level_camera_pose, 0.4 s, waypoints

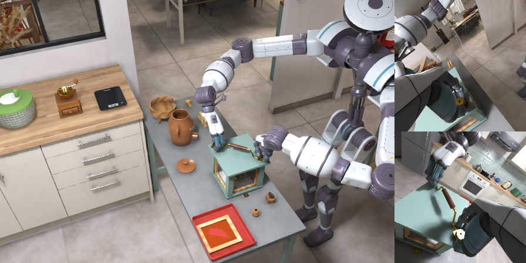R 79 1288 1375, 0 100 0, 28 0 -96, 34, tips 21 31 153, 33 85 155, 9 86 154. L 303 1290 1278, -1 100 -1, 32 -1 -95, 17, tips 20 -40 152, 34 -76 154, 8 -78 154. Base. Camera 1514, -1 66 75, 100 1 0
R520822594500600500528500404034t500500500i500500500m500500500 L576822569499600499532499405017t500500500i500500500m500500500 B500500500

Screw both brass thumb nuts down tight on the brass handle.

R519822594500600501588500452034t499500500 L576823570500600499456499410002t502480493i498511496m500509496
